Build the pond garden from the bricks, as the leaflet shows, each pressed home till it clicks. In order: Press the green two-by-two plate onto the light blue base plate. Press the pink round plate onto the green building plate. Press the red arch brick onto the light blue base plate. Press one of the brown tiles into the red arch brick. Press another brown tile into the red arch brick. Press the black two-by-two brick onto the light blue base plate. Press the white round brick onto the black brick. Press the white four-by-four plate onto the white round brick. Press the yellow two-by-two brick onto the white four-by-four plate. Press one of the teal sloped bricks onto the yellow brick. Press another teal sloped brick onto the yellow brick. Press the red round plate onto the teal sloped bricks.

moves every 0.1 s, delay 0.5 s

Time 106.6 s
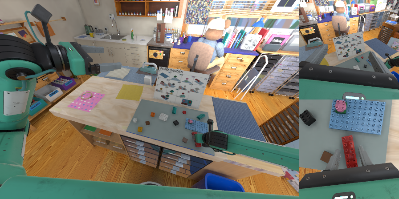C544 R578665327499588547600500501047e655586258 L467537342569526568566516427110e364589298

hold
R500499499500500500460
R500499499500500500460
R500499499500500500460
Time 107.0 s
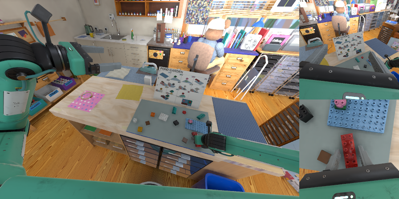C544 R578669327499588547600500502047e655588258 L467537342569526568566516427110e364589298

R500499499500500500490
R500499499500499500490
R499495499500498500490
R499491499500496500500
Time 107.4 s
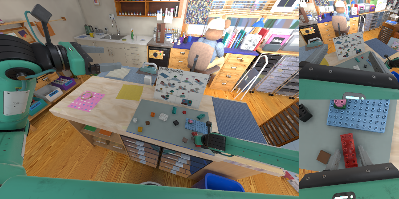C544 R578669327499588547600500502044e655588258 L467537342569526568566516427110e364589298

R499488501500491500500
R498488503500486500500
R498488506501483500500
R499490509501482500500e503486501
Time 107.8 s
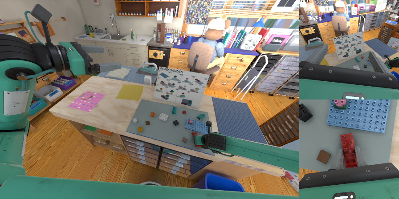C544 R578669327498588547600500503030e655588258 L467537342569526568566516427110e364589298

R499492510500482500500
R498494511499482500500
R499495511499482500500
R499496512500482500500
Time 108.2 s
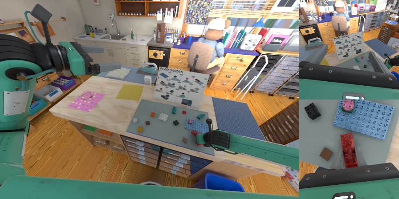C544 R577664328491588546598500519030e656584257 L467537342569526568566516427110e364589298

R499497511500483500500
R499498511500482501500
R499499511500482501500
R499499511501482500500
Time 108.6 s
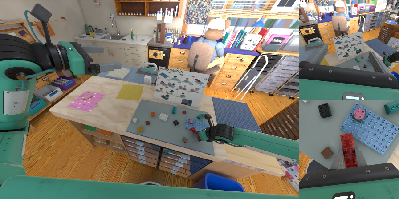C544 R577661332479588542590500544030e657579257 L467537342569526568566516427110e364589299

R499499511501482500500e496496514
R499500511500482500500
R499501511500482500500
R499502510500482500500
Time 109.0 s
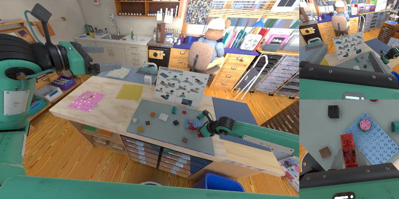C544 R577661338468588535575501566030e657577260 L467537342569526568566516427110e364589299

R499502510500483500500
R499502508500484500500
R500503504501488500500
R500503501501493500500
